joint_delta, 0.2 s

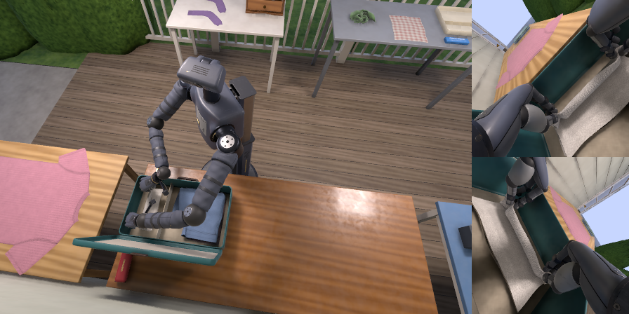R joints 53 3 -89 81 7 -91 84, 531 46 61, 13 -21 -97, 99 -8 15, 0, tips 15 34 124, 21 48 125, 2 46 125, -13 47 122, -28 49 109. L joints 78 38 -112 71 106 -20 -25, 637 200 62, 6 0 -100, -70 71 -4, 0, tips 16 -37 125, 22 -51 126, 8 -50 126, -13 -47 122, -28 -49 109. Torso joints 740. Base. Camera 293 711 1392, -21 -41 -88, -89 46 0

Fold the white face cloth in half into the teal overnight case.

R498495495495486491511500t505533484i497481490m503491495r500500500l500501500 L496502505499502506499501t504463481i496523489m498511494r500500500l501499500 B500500500
